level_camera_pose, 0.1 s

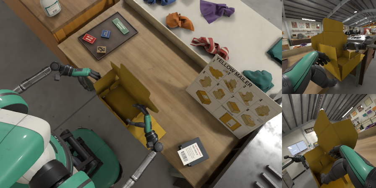R 8 1080 274, -87 17 47, 38 -37 85, 70, tips 17 6 123, 21 91 125, 4 91 125, -12 91 122, -20 83 109. L -205 1082 429, 52 70 -49, -86 40 -33, 61, tips 15 -9 125, 21 -86 125, 4 -84 125, -12 -85 122, -27 -87 109. Base. Camera 1183, 5 94 34, 100 -5 0
R502770319413517547538463585070t500500500i500500500m500500500r500500500l500500500 L449770357552570451414540467061t500500500i500500500m500500500r500500500l500500500 B500500500

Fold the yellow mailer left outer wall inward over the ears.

R502774318413515546539465585081t485489497l491499501 L454769357546577455413549494061i501498500l500501500
